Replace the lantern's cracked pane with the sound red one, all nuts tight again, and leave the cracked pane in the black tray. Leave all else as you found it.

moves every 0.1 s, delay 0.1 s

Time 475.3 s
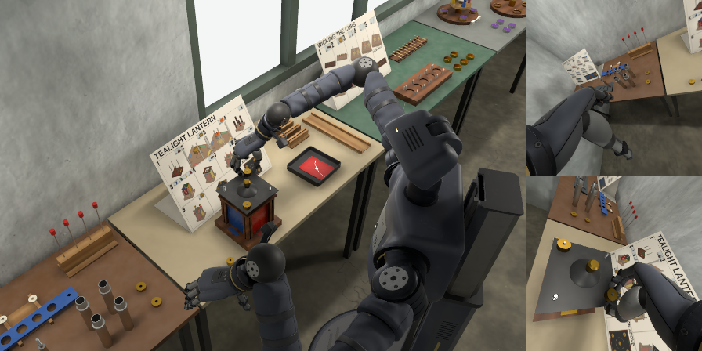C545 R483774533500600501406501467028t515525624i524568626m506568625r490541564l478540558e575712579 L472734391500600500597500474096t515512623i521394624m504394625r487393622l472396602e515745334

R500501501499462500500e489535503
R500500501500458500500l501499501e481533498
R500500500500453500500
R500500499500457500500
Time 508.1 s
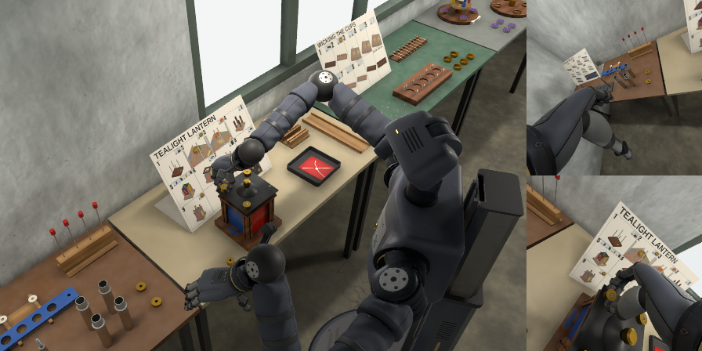C545 R466774516500600500433500574016t516529624i525561626m506559625r490543556l478542551e539709554 L472734390500600500597500474096t515512623i521394624m504394625r487393622l472396602e515745334

R501501501500559499500e473504456
R501501501500559499500m500498499e477505457
R501500501500557500500
R502500501500546500500e486511472
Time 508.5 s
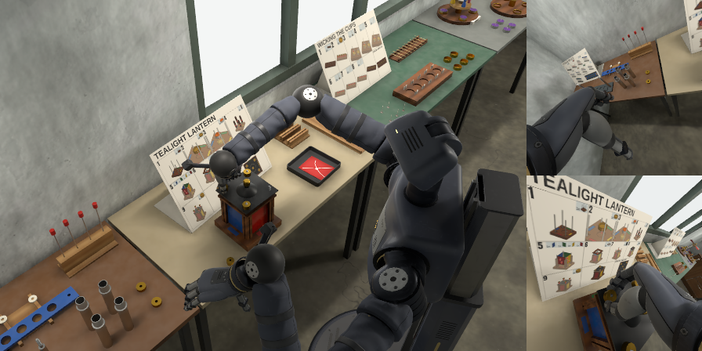C545 R466774516500600501514500599016t515528624i525560625m506559625r490543556l478542551e527710535 L472734390500600500597500474096t515512623i521394624m504394625r487393622l472396602e515745334

R502501501499532499500e492505479
R502500501499516500500
hold
hold
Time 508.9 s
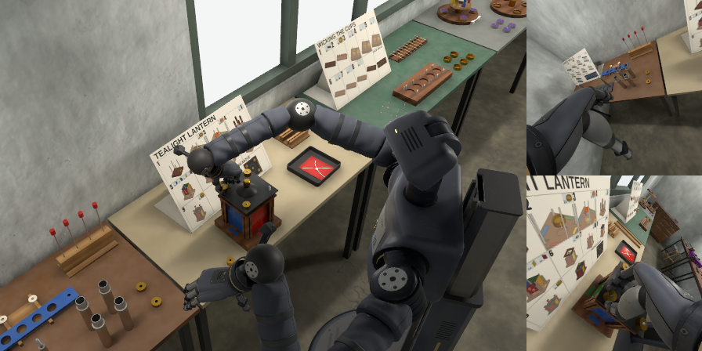C545 R466774515500600501560499580016t515528624i525560625m506559625r490543556l478542551e522713526 L472735390500600500597500474096t515512623i521394624m504394625r487393622l472396602e515745334

R501499501500500500500
hold
hold
hold
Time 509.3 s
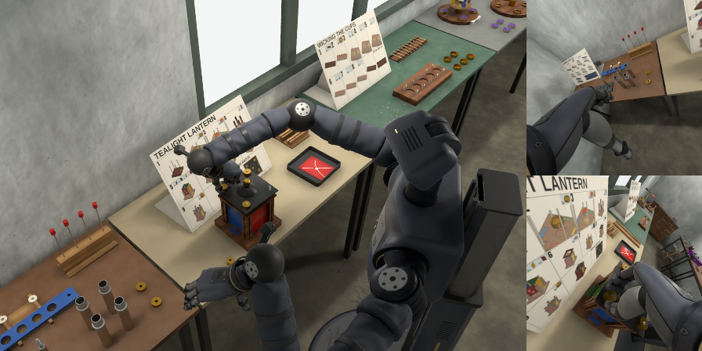C545 R466774515499600502560499580016t515529624i525560625m506559625r490543556l478542551e522713526 L472735390500600500597500474096t515512623i521394624m504394625r487393622l472396602e515745334

R501500501499497500500t503512497i498495498m500498499
R501501501498493499500t501504499i499498499m500499499
R501500502497484499500t500499500i500501500m500501500
R501500502498473499500t499498500i500502500m500502500
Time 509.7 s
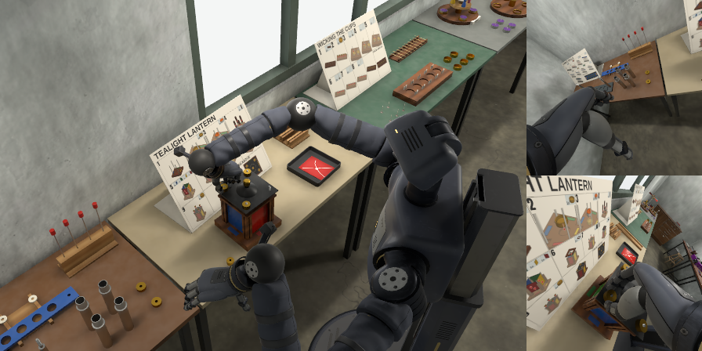C545 R466774515500600502554499584018t516528624i524561625m506559624r490543556l478542551e522713526 L472734390500600500597500474096t515512623i521394624m504394625r487393622l472396602e515745334

R501501501499460500500t499498500i500503500m500504500
R501501499499451500500t499498499i500505500m500505500e518481528
R500500499499447499500
R500500499499447499500t500499500i500505500m500504501r500498502l500499502e525486535
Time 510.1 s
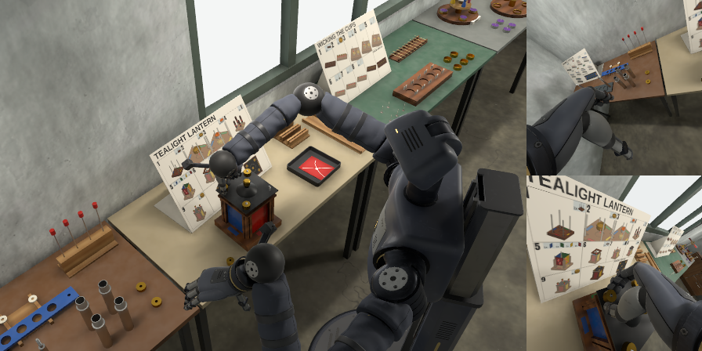C545 R466774516500600501505499600024t515525624i524564625m506563624r490543556l478542551e528707536 L472734391500600500597500474096t515512623i521394624m504394625r487393622l472396602e515745334

R500500499499447500500t500502500i500503500r500499504l501498503
R500500500499447500500r500497505l501498506
R500499500499447500500t500502500m500501500r500499506l500500504e531503540
R500499500499447500500r500500504l500500503
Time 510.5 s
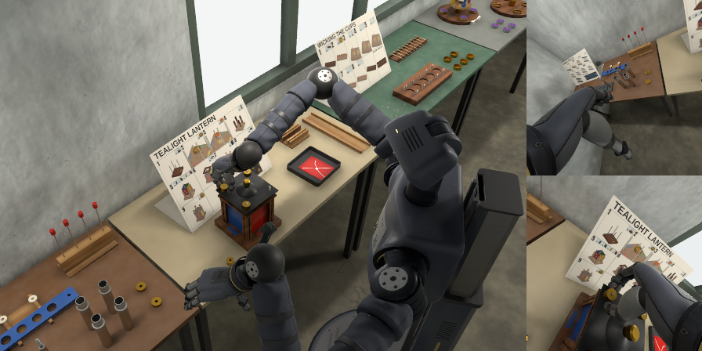C545 R466774516501600501425500567027t515525624i524568625m506567625r490541560l479540555e539704551 L472734391500600500597500474096t515512623i521394624m504394625r487393622l472396602e515745334

R500500500499450500500r500501504l500500502e528512533
R500500500499453500500r500500502
R500500500499456501500r500500502
R499500500499460501500r500499501l500500501e512515515
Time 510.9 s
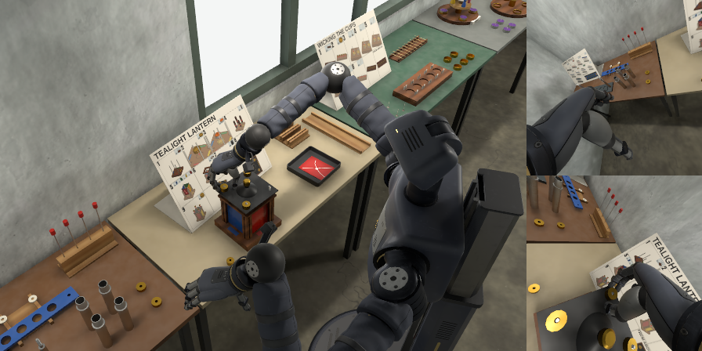C545 R466774515501600501400501499027t515526624i524568625m506567625r490541565l478540558e550708565 L472734391500600500597500474096t515512623i521394624m504394625r487393622l472396602e515745334

R499499501499463500500
R499499500499464500500
R499500500499464500500l501499501e494538506
R499500500499463500500e489546502
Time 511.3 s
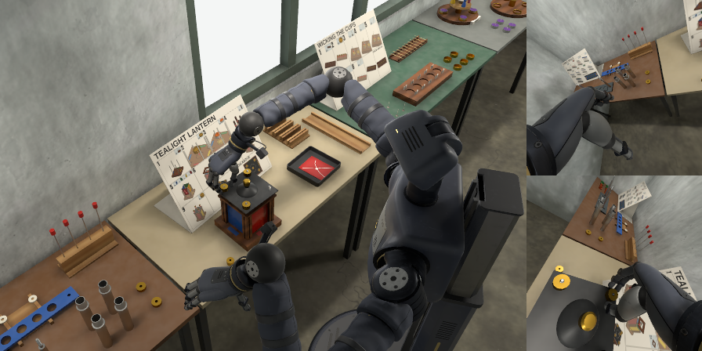C545 R466774515500600501416500446027t515526624i524568625m506568625r490540566l478540559e553715570 L472734390500600500597500474096t515512623i521394624m504394625r487393622l472396602e515745334

R499501501500458499500e483545493
R500500501500453500500
R500500500499457500500
R499499499500466500500
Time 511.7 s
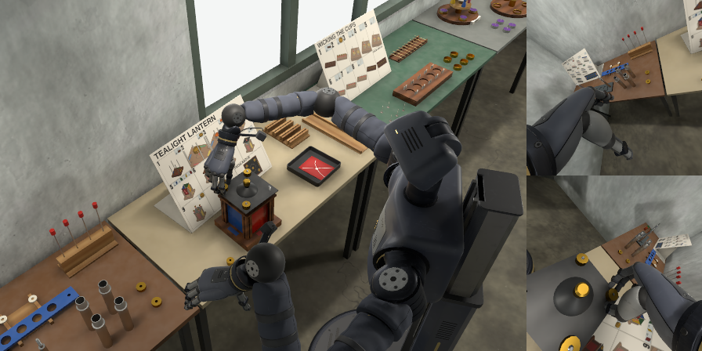C545 R466774516500600501456501410027t515526624i524568625m506568625r490540566l479539560e546733567 L472734391500600500597500474096t515512623i521394624m504394625r487393622l472396602e514746334

R500500499500480500500
R501500500500492500500
hold
R500500500
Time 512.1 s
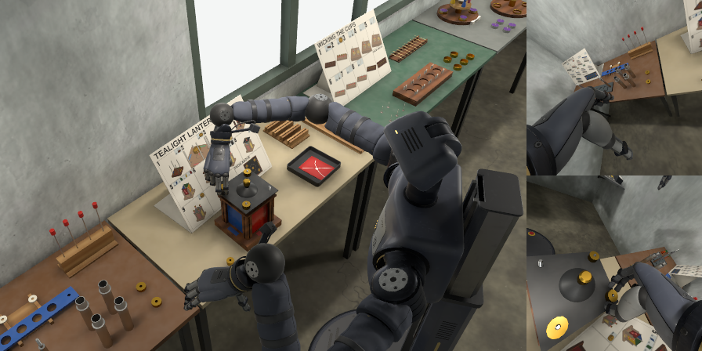C545 R466774515500600500489500401027t515526624i524568625m506568625r490540566l479539560e540735561 L472734391500600500597500474096t515512623i521394624m504394625r487393622l472396602e514746334

Rt500501500i499497500m500498500
R499500500501501500500t500504500i499495500m500495500
R499500501i500495500
R500500501500502500500t500504500i500495500m500495500
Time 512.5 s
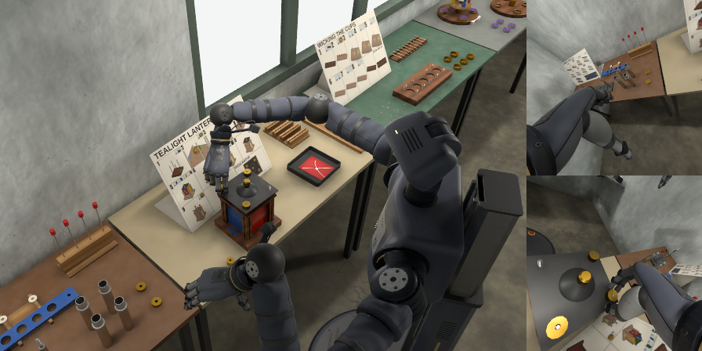C545 R465774516500600500488500401022t515528624i523565625m506565625r490540566l479539560e540735561 L472734391500600500597500474096t515512623i521394624m504394625r487393622l472396602e514746334

R500500501500503500500t500503500i500499500m500499500
R500500501500504500500t500501499i500498499m500499499
R500500501500505500500t501506498i499496498m500497498r500501499l500500498
R500500500500512500500t501510497i499493498m500494497r500500497
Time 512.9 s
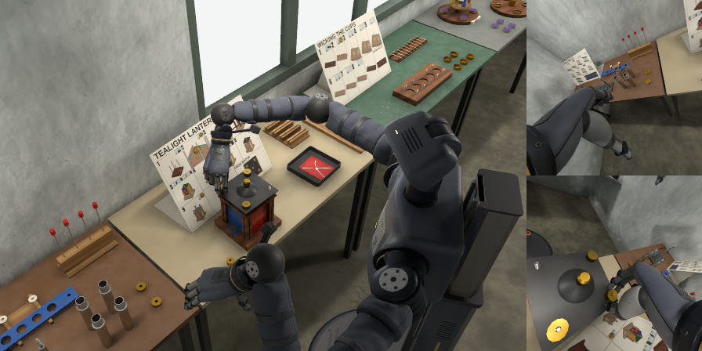C545 R465774516500600500484500401020t515529624i524564626m506564626r490540566l479539560e540734562 L472734390500600500597500474096t515512623i521394624m504394625r487393622l472396602e514746334

R501500500500521500500t501511497m500494498l501500497
R501499501500532500500r500500497
R501500501500541500500r500500497l501501497
R500500501500544501500t502510498r500500497e522482516
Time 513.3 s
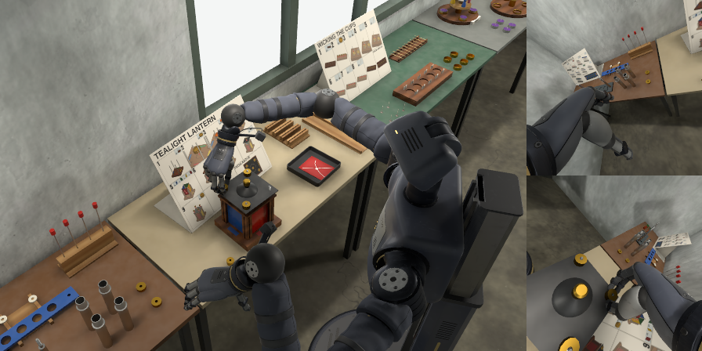C545 R465774516501600501448501414017t514531623i524563625m506563625r490540562l479539557e546734567 L472734391500600500597500474096t515512623i521394624m504394625r487393622l472396602e514746334

R500500500500543501500r500500497l500500498
R501500500500542500500r500500497l500500498
R501500500500542500500e503490501
R500500501500543500500
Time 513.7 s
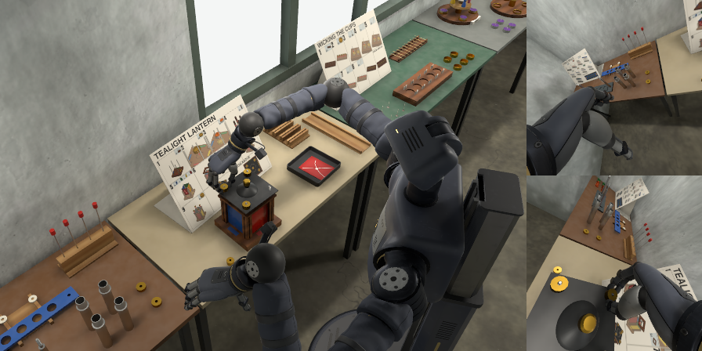C545 R466774516500600500408501462017t515531624i524563625m506563625r490540559l479540554e553726572 L472734390500600500597500474096t515512623i521394624m504394625r487393622l472396602e515745334

R500500501500545500500t502510497r500501498l500501498
R500500500500549500500
R500500500500553500500e472490475
R500500500500554500500i498493498r499501499l500501499
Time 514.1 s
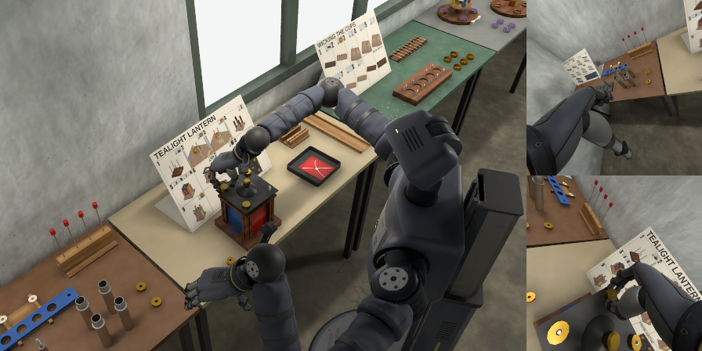C545 R466774515500600500402500520017t515531624i524563625m506563625r491541557l479540552e548723568 L472734390500600500597500474096t515512623i521394624m504394625r487393622l472396602e515745334

R500500501501554500500e467493464
R500500501501554500500
R500500500501554500500i499494498r500502499e471493459
R500501500500553499500e475479454
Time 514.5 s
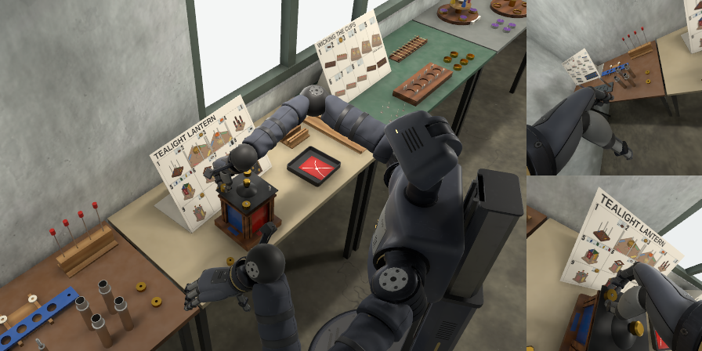C545 R465774515500600500456500590017t515530624i523563625m506562625r490541556l478541551e534721553 L472734390500600500597500474096t515512623i521394624m504394625r487393622l472396602e515745334

R501500501500553499500e480475453
R501500501501554500500e483485455
R500500501501549500500e485498462
R500500501500538500500e489503472
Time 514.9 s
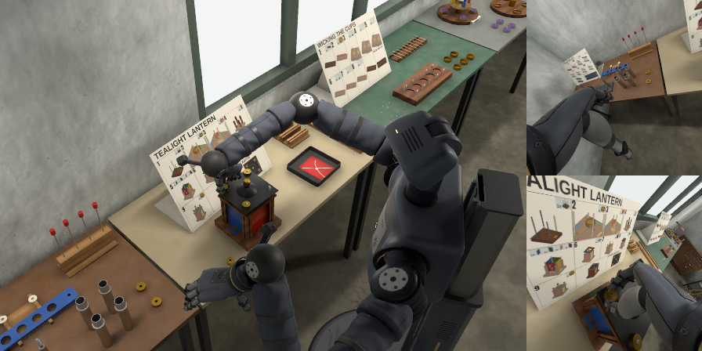C545 R465774515500600501533499594017t515530624i524562625m506561625r490543556l478541551e525713534 L472734390500600500597500474096t515512623i521394624m504394625r487393622l472396602e515745334

R501500501500525500500
R501500501500512500500
hold
hold
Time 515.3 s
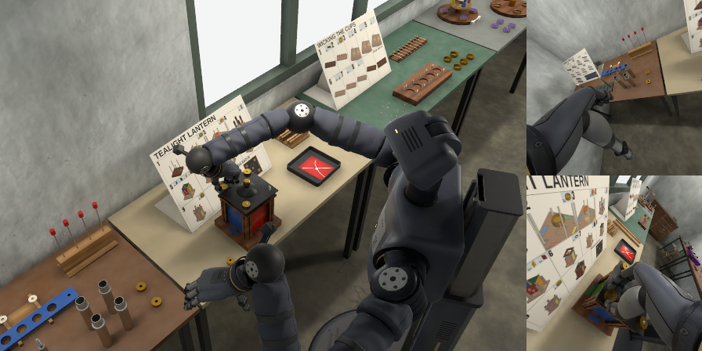C545 R465774515500600500561500579017t515530624i523562625m506561625r490543556l478541551e522715526 L472734390500600500597500474096t515512623i521394624m504394625r487393622l472396602e515745334

R501500501500497500500t501509498i499496499m500498499
R501500501500492500500t500504500i500498500m500499500
R500500501500483500500t500499500i500501500m500501500
R500500501500472500500t500498500i500502500m500502500e509486514
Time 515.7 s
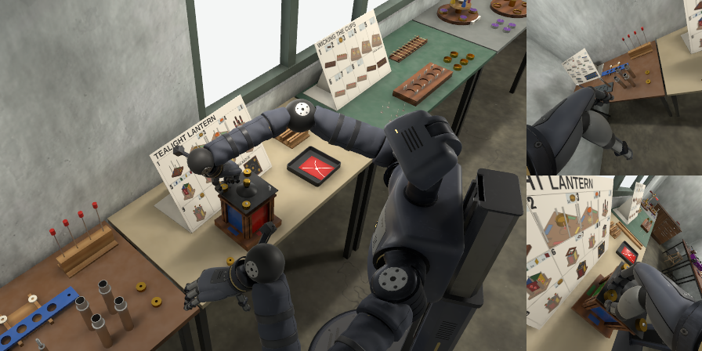C545 R465774515500600500554499584018t515529624i524563625m506561625r490543556l478541551e522714527 L472734390500600500597500474096t515512623i521394624m504394625r487393622l472396602e515745334

R500500501500460500500t500497500i500503500m500504500
R500499501500452500500t500498500e519480529
R501499500499448500500
R501499500499447500500e525486536
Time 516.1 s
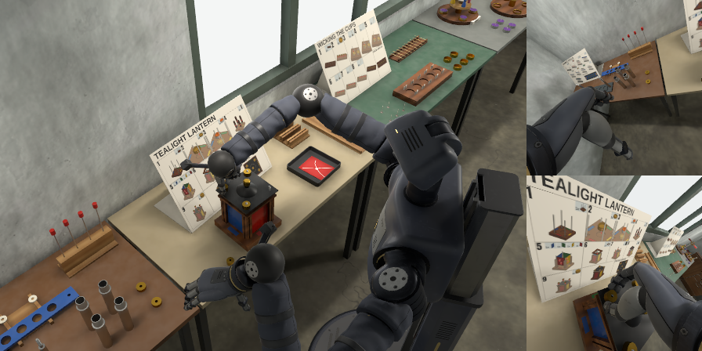C545 R465774516500600501495499600025t515526624i524566625m506565625r490543556l478541551e528708535 L472734391500600500597500474096t515512623i521394624m504394625r487393622l472396602e515745334

R500500500500447500500i500501500m500502500r500499501l500500501
R500500500500447500500r500498504l500499503
R500500500499447500500i500501500r500499504l501497504e531503540
R500500501499448500500i500501500r500499507l501498505
